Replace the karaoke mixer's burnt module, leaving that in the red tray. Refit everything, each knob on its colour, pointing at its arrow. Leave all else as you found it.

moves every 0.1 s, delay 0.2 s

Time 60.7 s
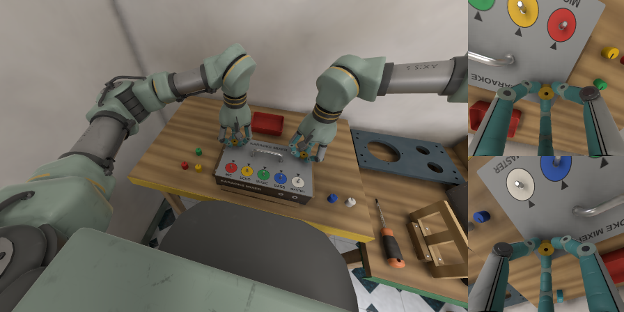C552 R558603338500600500469500595020t500482646i516509646m485509646e610522295 L504603352500600500418500443020t500518646i515491646m485490646e437561343

R500498499500530500500t500498500i502501500m498501500 L500498499501530500500t500502500i502499500m498499500
R500498499500548500500t500497499i502502499m497502499 L500499499501549500500t500503499i502499499m498498499
R499499499500561500500 L499499499500562500500i502499499m498498499
R500500499500569500500m499501500 L499499499500569500500m498499500
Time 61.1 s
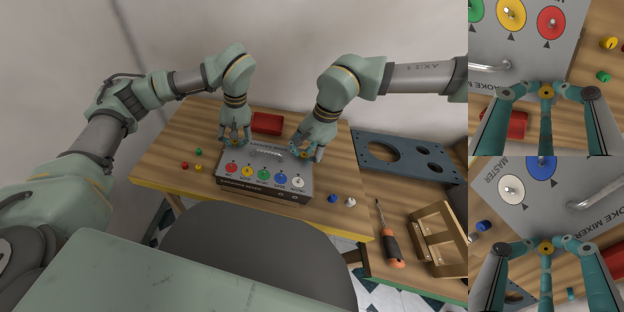C552 R558602338500600500490500599025t500479646i518509647m483510646e610522295 L504603352500600500408500461024t500521646i517490647m483490646e436560343

R500500498500572500500t500499501i502501501m498501501 L499499499500571500500t500499500
R500499498500572500500t500499501i502501501 L500499499500572500500t500500501i502499501
R499499499500572500500t500499501 L500499499500572500500i502499500
R499499499500572500500t500499500 L500498499500572500500m499500500
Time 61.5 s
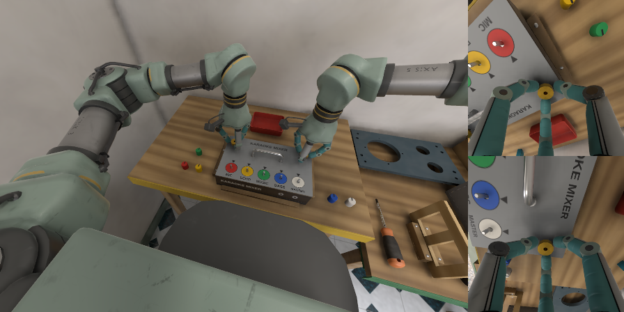C552 R558603338500600500566500575029t500477646i519511646m481512646e611525295 L504603352500600500409500541028t500522645i519489646m481488646e435553344

R500499499500572500500 L500499499500572500500t500501500
R500499499500572500500 L500498499500572500500t500501500i501500500
R500499499500573500500 L500499499500572500500m499500500
R500499499500573500500 L500498499500571500500
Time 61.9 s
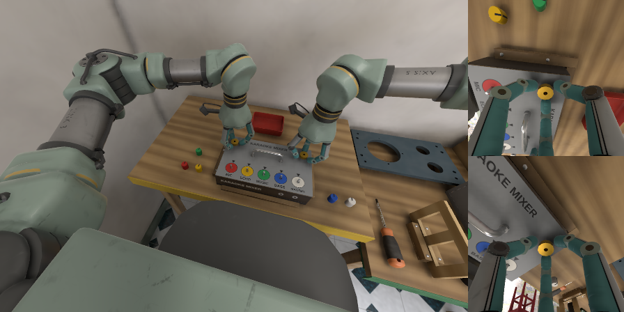C552 R558603338500600500600500498031t500476646i520511647m480512646e612528295 L504603352500600500473500596030t500523646i520488646m481488646e434546343

R500499499500573500500 L500499499500571500500
R500499499500572500500 L500498499500571500500
R500499498500572500500 L499499499500572500500
R500499499500572499500 L499499498500572500500t500501500e501490499
